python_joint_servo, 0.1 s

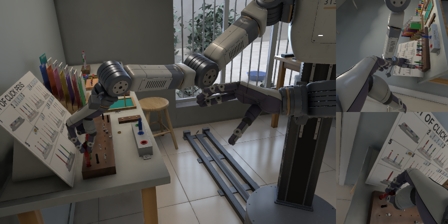R joints 45 33 9 49 -11 -75 48, 606 -662 94, 0 0 -100, 27 -96 0, 4, tips 15 36 125, 24 52 126, 6 58 126, -10 40 61, -21 40 55. L joints 53 -6 -61 63 108 -32 -110, 563 -299 208, 48 -71 -52, 51 71 -49, 96, tips 15 12 123, 21 -106 124, 4 -106 125, -13 -107 122, -28 -104 102. Torso joints 716. Base. Camera 1085 -207 453, -85 -35 -39, -36 93 -4
right.servo_j([0.782, 0.578, 0.151, 0.857, -0.187, -1.307, 0.837])
right.gripper.move(0.004)
right.move_thumb(0.015, 0.036, 0.125)
right.move_index(0.024, 0.052, 0.126)
right.move_middle(0.006, 0.058, 0.126)
right.move_ring(-0.010, 0.040, 0.061)
right.move_little(-0.021, 0.040, 0.055)
left.servo_j([0.932, -0.108, -1.072, 1.099, 1.882, -0.565, -1.922])
left.gripper.move(0.096)
left.move_thumb(0.015, 0.012, 0.123)
left.move_index(0.021, -0.106, 0.124)
left.move_middle(0.004, -0.106, 0.125)
left.move_ring(-0.013, -0.107, 0.122)
left.move_little(-0.028, -0.104, 0.102)
torso.move(0.716)
base.move(0.000, 0.000, 0.000)

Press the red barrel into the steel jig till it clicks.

right.servo_j([0.753, 0.602, 0.175, 1.011, -0.138, -1.414, 0.745])
right.gripper.move(0.000)
right.move_thumb(0.015, 0.042, 0.123)
right.move_index(0.023, 0.049, 0.125)
right.move_middle(0.006, 0.053, 0.124)
right.move_ring(-0.010, 0.041, 0.061)
right.move_little(-0.020, 0.040, 0.055)
left.servo_j([0.932, -0.108, -1.073, 1.101, 1.881, -0.563, -1.919])
